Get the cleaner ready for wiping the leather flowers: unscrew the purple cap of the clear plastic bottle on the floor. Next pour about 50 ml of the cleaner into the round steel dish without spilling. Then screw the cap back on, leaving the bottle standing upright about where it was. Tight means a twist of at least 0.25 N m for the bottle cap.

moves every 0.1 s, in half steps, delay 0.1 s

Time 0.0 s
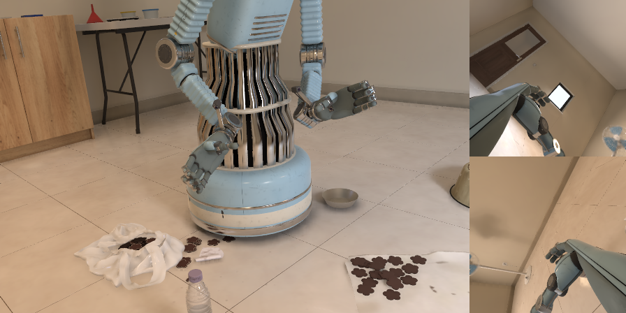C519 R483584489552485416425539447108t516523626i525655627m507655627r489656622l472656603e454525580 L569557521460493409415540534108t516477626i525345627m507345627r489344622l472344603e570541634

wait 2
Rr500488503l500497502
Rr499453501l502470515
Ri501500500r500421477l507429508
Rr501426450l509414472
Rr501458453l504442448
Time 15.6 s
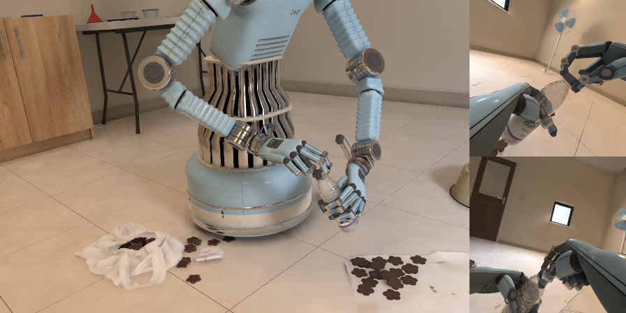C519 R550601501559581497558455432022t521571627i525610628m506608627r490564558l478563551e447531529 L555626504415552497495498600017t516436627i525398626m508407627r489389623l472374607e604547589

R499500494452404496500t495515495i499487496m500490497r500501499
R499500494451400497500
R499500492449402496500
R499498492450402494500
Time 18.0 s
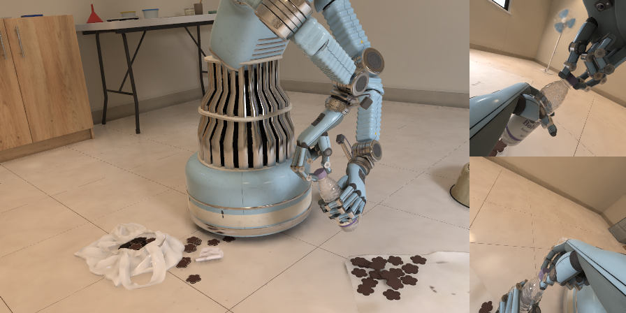C519 R551600501533594498407533485022t515570628i526609628m506609627r490564557l478563551e528499475 L555626504415552497495498600016t516435627i524398626m506408627r489391622l472374607e604547588

Rt502512497i499491498m500492499 Lt501485498i499509500m500508498
R500500500t501504499i500497499m500497499 Lt501487498i499508500m500507498
Rt500499500i500501500m500501500 Lt501489498i500507500
Rt500498500i500504500m500503500 Lt501491498
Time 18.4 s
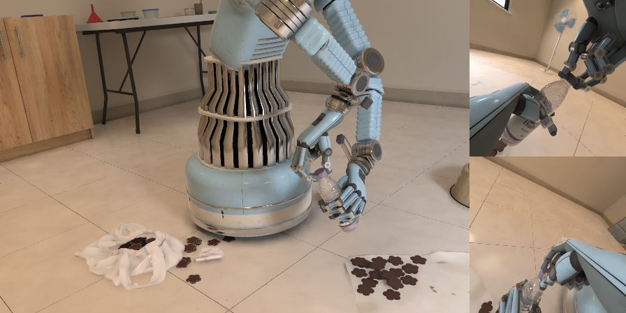C519 R551600501533594498407533485023t515570628i526609628m506609627r490564557l478563551e528499475 L555626504414552497495497600015t516434628i524397627m507408628r489391622l472374607e604547588

Rt500496501i500505500m500505500 Lt501491498i500506500
Rt500487500i500516499m500516500r500499506l501499505
Rt501487499i499513500m501518500r500499505l501499504 Lt500490498r500501500
Rt501492499i499506500m501512500r500499509l501499507 Li499506499
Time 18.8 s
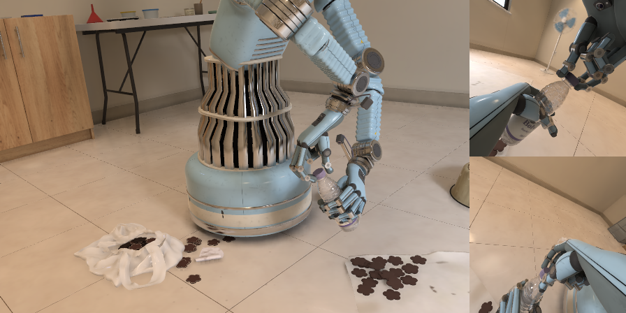C519 R551600500533594498407533485045t515560629i526621628m506621628r491563561l478562553e528499475 L554626505415552498496497600018t516437627i525397627m507408628r489391622l472374607e604547588

Ri500498500m500498500r500500505l501500503 Lm499507498
Rt500501500i500497500l502498505
Rm500494500r500500503l502499504 Lt501490499
Li499505500
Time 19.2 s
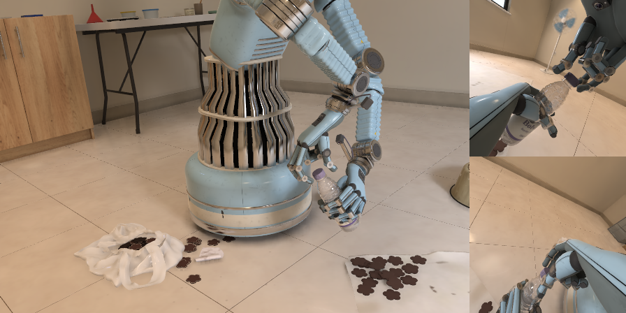C519 R551600501533594498407532485051t516555628i526622628m506624628r491563567l479561558e528499475 L555626504415552498496498600019t516438627i525397627m507407628r489391622l472374607e604547588

R499498502500502500500r500500503l501500502
R500498500506512502500r500500503l500501502
R500500500513524502500
R500500497522542503500
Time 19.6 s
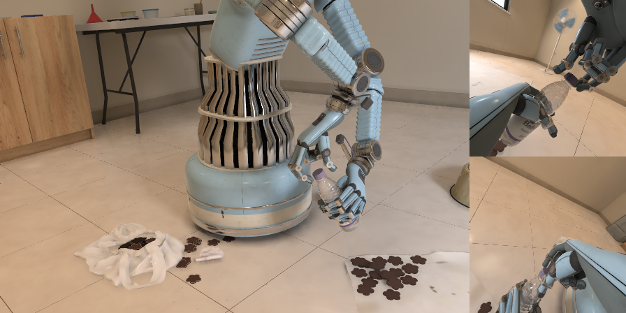C519 R551600501532595499406532493050t516556628i526622628m507622628r491563571l479560563e526499475 L555626504415552497496498600019t516437628i524396627m506408628r489391622l472374607e604547588

R500500497531560505500
R501500496539576503500
R499500494547588503500
R497500493548594504500
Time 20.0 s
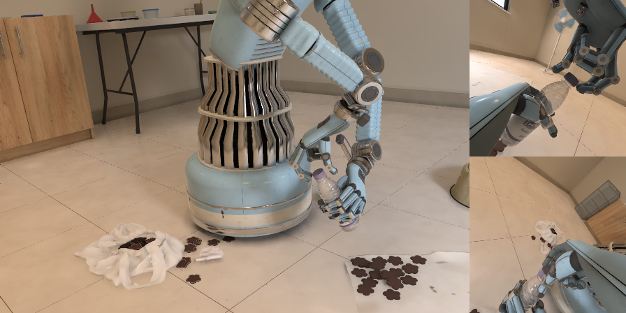C519 R551600500531595508415524546050t516556628i526622628m507622628r491563572l479561563e515502473 L555626504415552497496498600019t516437628i524396627m506408628r489391622l472374607e604547588

R498502496548594504500
R497502498549594503500
R495502497549594503500
R494502498548596504500e425538523
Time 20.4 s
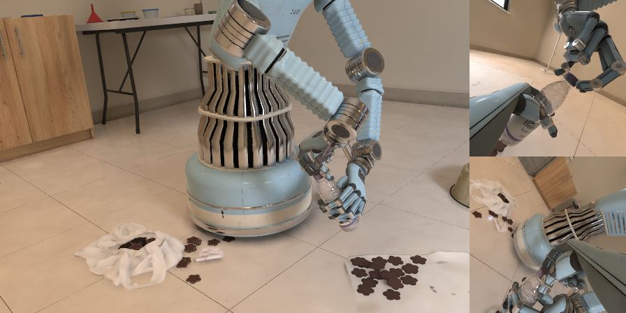C519 R551600500536592518460498592050t516556628i526622628m507622628r491563572l479561563e504508475 L555626504415552498496498600019t516437628i524396627m506408628r489391622l472374607e604547588

R493502500547596503500
R493502500547596503500
R493502503548596504500
R494502505548596504500
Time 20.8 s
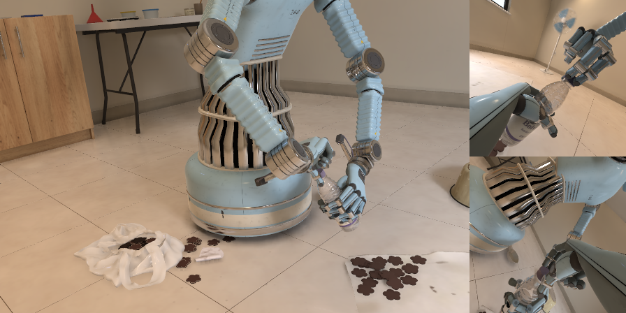C519 R550600500548585519539459583049t516556628i526622628m507622628r491563572l479561563e481518484 L555626504415552498496498600019t516437628i524396627m506408628r489391622l472374607e604547588

R495502507547596503500
R495500507545596505500
R496500509547596506500e408516579
R498500510547596506500e413522596
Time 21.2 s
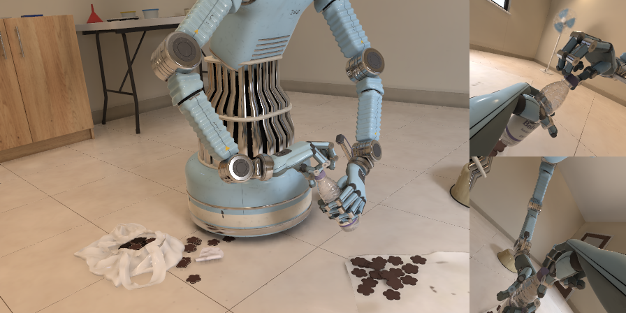C519 R550600500556582510580443518049t516556628i526622628m507622628r491563572l479561563e460521499 L555626504415552497496498600019t516437628i524396627m506408628r489391622l472374607e604547588

R500500510547596506500e417534622
R500498510544594507500e427546656
R500496510543588505500
R500494507538578505500
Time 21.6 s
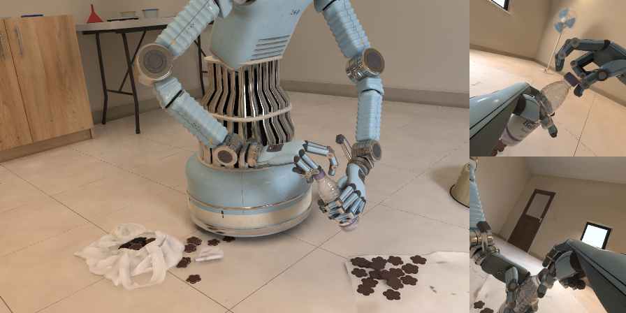C519 R550601501555584500569455443049t516556628i526622628m507622628r491563572l479561563e445531531 L555626505415552497496498600019t516437628i524396627m506408628r489391622l472374607e604547589

R499494504531568505500e522550701
R502494504522550503500
R505496503515534503500
R503496502509518501500
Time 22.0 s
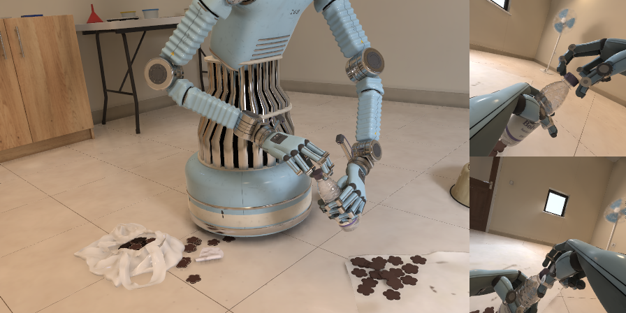C519 R550600501551586495539472412049t516556628i526622628m507622628r491563572l479561563e449538559 L555626504415552497496498600019t516437628i524396627m506408628r489391622l472374607e604547588

R502496501503506500500
hold
hold
hold
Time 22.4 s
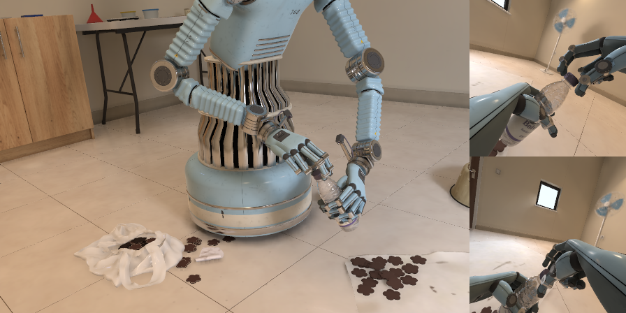C519 R550600501550587494532476408049t516556628i526622628m507622628r491563572l479561563e451539563 L555626504415552497496498600019t516437628i524396627m506408628r489391622l472374607e604547588

hold
R499500502500500497500t500504500i500495500m500495500
R496502502
R494502501500500497500t500504500i500495500m500495500
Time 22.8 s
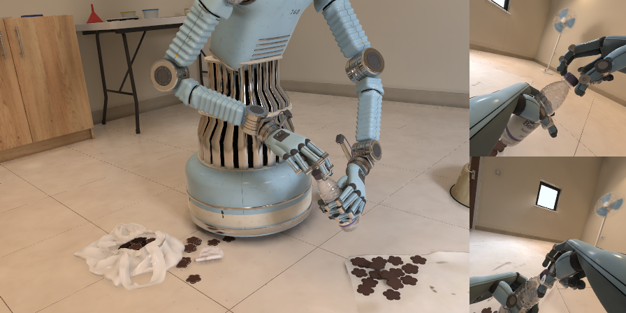C519 R550600501551586494531475408045t516558628i526619628m507619628r491563572l479561563e451539563 L555626504415552497496498600019t516437628i524396627m506408628r489391622l472374607e604547588

Rt500503500i500495500m500495500
R499500502t500503499i500495500m500495500
R499500502500498500500i500495500m500495500
R499500502498496499500t500503499i500495500m500495500
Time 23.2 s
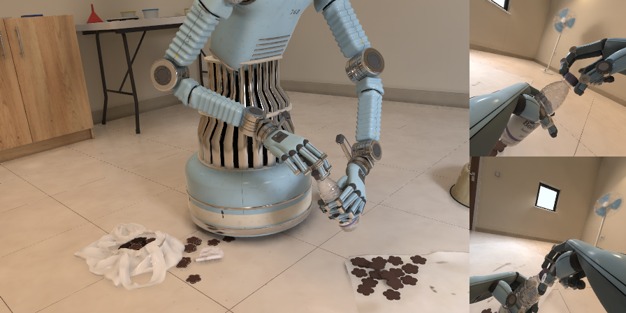C519 R549600501552585494531475408036t516561628i526614628m507614628r491563572l479561563e451538564 L555626504415552498496498600019t516437628i524396627m506408628r489391622l472374607e604547588

R498500499496494499500t500505500i500495500m500495500
R498500499491484499500t500505500i500495500m500500499
R500500500485470497500t500500499i500500499m500500499
R500502500475454497500t500505499i499496499m500496499r499500498l501500498
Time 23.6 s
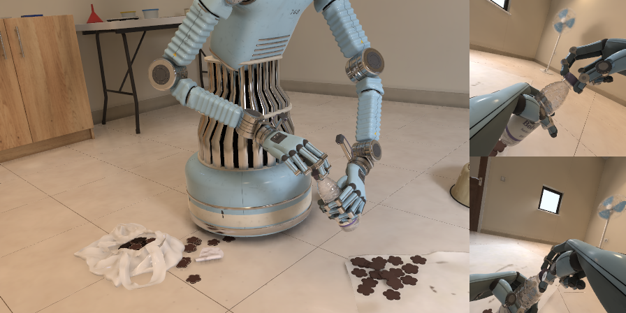C519 R549600501553585495540470413027t516566627i526608628m507610627r491563572l479561563e448537557 L555626504415552497496498600019t516437628i524396627m506408628r489391622l472374607e604547588

R498500499466438496500t500511498i499492498m500491498r500499496l501500496
R500500497459422493500t501517497i499489497m500488497
R498500496453410494500r500500496l501500496
R498500496450404494500t501517497i498487498m499487497r500500496l501500497
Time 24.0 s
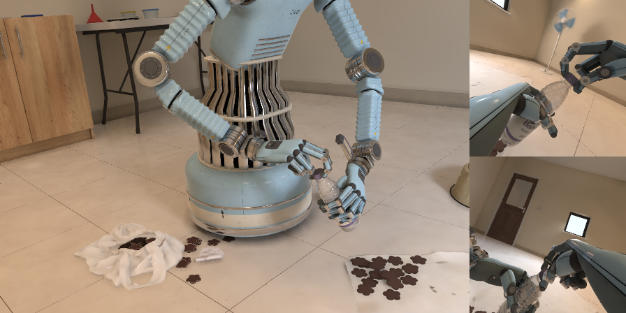C519 R549601501558582499573448455023t516569626i526608627m507609627r491562568l480561559e449527517 L555626504415552497496498600019t516437628i524396627m506408628r489391622l472374607e604547588

R499498494450404494500r499500496l501500497
R499498494452404496500i498486497r499500496l500500497
R502498494452404496500r499500496l500500497
R502498494449404496500 L502500501
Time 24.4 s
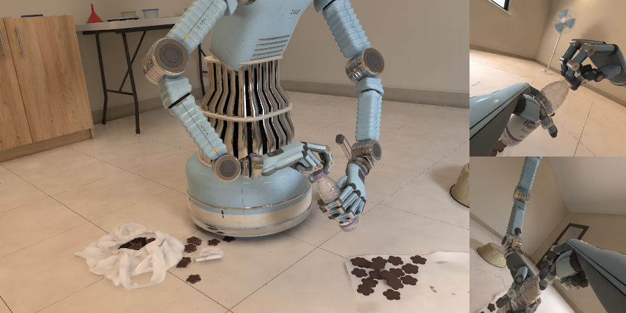C519 R549600501559580509577441525022t516570627i526608628m506608627r491562564l479561556e462523498 L554626504415552497496498600019t516437628i524396627m506408628r489391622l472374607e604547588

R503498495449406496500r500501497l500501497
R505496496450406494500e597468441
R507494497450404494500
R508494499449404493500i498488497r499502498l501500498
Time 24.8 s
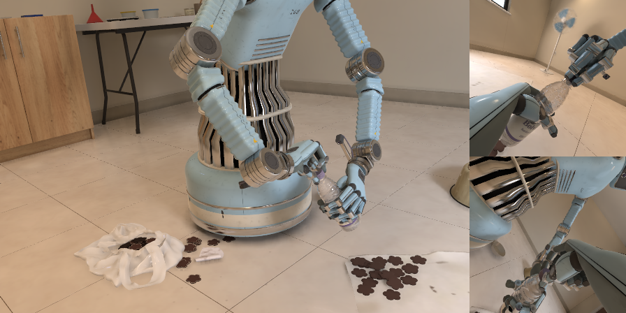C519 R549600500551584518524466591022t516569628i526606627m506607627r491562560l478562552e487515481 L555626504415553498496497600019t517437628i524396627m506408628r489391622l472374607e604547588

R509494501449404493500
R508494503450404494500
R509494504450406494500r500502499
R508494506451404493500
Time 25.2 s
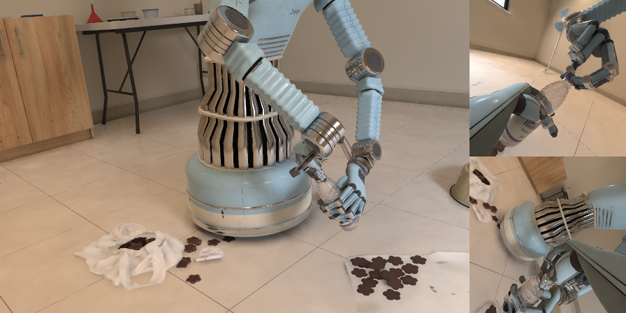C519 R549600499542589517455504589022t516568628i526606627m506607627r490564558l478562551e502506474 L555626504415553498495497600019t517437628i524396627m506408628r489392622l472374607e604547588

R507494507451404493500
R507494507450404494500
R507494507450408494500
R507496507460424494500e558488504
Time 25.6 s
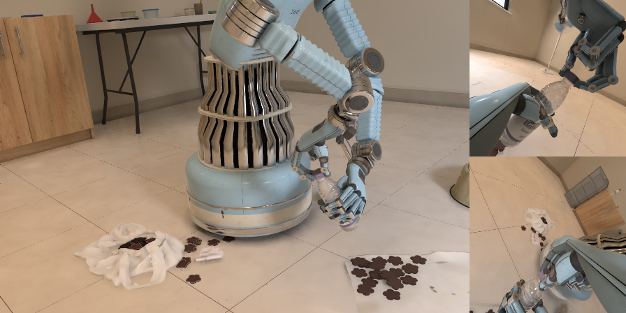C519 R549600500536593511413529540022t515568628i526606627m506607627r491565558l479562551e512501473 L555626505415552498495497600019t517437628i524396627m506408628r489392622l472374607e604547588

R504498508472444495500
R501498506481462499500
R501498506488478499500
R499496504496490499500
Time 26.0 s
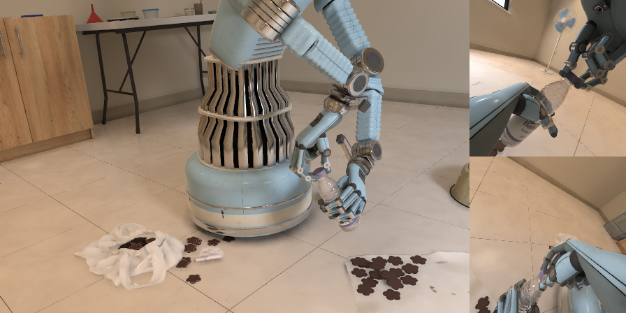C519 R550599500536593505407536490022t515568628i526606627m506607627r491565558l479562551e521499474 L555626505415552498496498600019t516437628i524396627m506408628r489391622l472374607e603546588

R499494502
hold
Rt502518494 Lt499491498m500506498
hold
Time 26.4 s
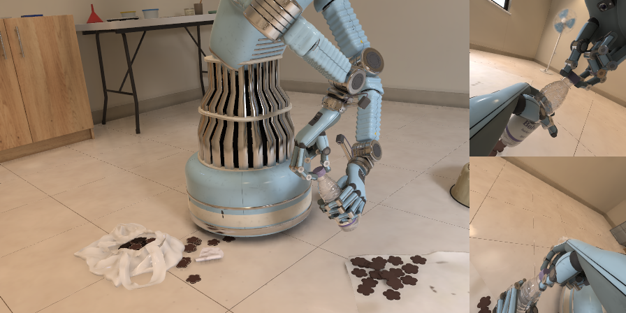C519 R550599500536593504408536485022t515568628i526606627m506607627r491565558l479562551e522499474 L555626505415552497496498600019t516437628i524396627m506408628r489391622l472374607e603547588

hold
R494490501
R490480500
R490478498 L504500508
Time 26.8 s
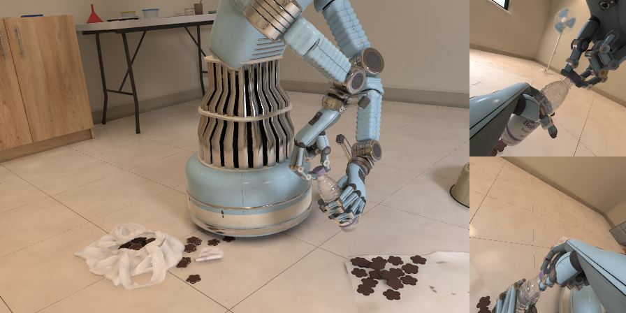C519 R549597501536593504408536485022t515568628i526606627m506607627r491565558l479562551e521498473 L555626505415552498496497600020t515438627i525396627m507407628r489391622l472374607e603546588

R488480499 L510502517501500498500
R492484501 L520506531502500497500
R496488499 L529508545502498497500
L538510564505498496500
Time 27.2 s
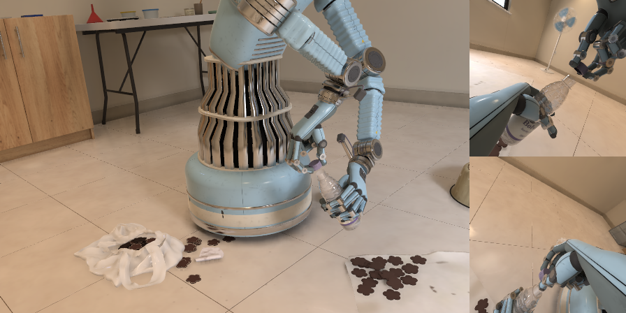C519 R547593500536593504408536485022t515568628i526606627m506607627r491565558l479562551e519495472 L558627510416554498495496600020t515438627i525396627m507407628r489391622l472374607e608546594

L542510576507498497500
L547510587507498497500
Rt503518494i497489498m500490498 L548510592507498497500
L547512594508498499500
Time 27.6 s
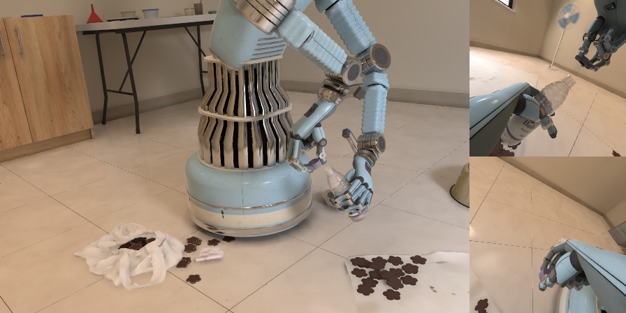C519 R547593500536593504408536485022t515568628i526606627m506607627r491565558l479562551e519495472 L567629525417556499493492599020t515438627i525396627m507407628r489391622l472374607e615545605

L547512594508498499500
L545512595510498497500t501489499i500506499m499506498
L543514596510498497500
L540514596508498499500
